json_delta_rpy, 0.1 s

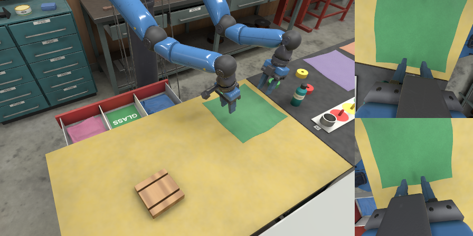R 640 62 900, -1 26 -97, 100 6 0, 37. L 628 273 899, 1 -26 -97, -100 -5 0, 38. Base. Camera 1138 -457 1564, -60 34 -73, 49 87 0

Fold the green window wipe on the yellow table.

{}
